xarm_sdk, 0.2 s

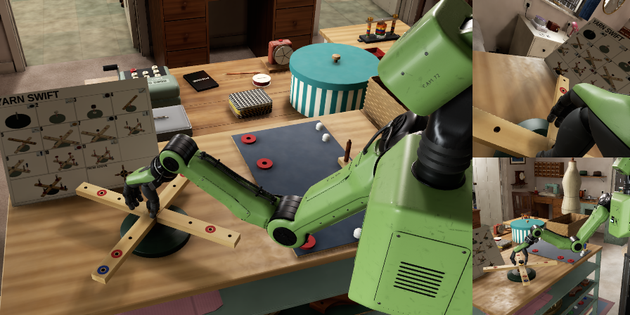R 649 -193 101, 2 7 -100, 98 -21 0, 47, tips 15 16 124, 21 77 126, 4 77 125, -12 78 122. Base. Camera 126 582 947, 27 -75 -60, -94 -34 1
arm.set_servo_cartesian([649.3, -192.6, 101.3, 179.9, -4.1, 77.6])
arm.set_gripper_position(413)
arm.move_thumb(15.3, 15.7, 124.4)
arm.move_index(20.7, 77.3, 125.7)
arm.move_middle(4.3, 77.3, 125.0)
arm.move_ring(-12.4, 78.0, 121.7)
base.move(0.0, 0.0, 0.0)

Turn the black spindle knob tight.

arm.set_servo_cartesian([624.3, -168.4, 101.1, 179.9, -4.1, 81.6])
arm.set_gripper_position(399)
arm.move_thumb(15.3, 16.7, 124.4)
arm.move_index(20.7, 77.2, 125.7)
arm.move_middle(4.3, 77.4, 125.0)
base.move(0.2, 0.0, 0.0)
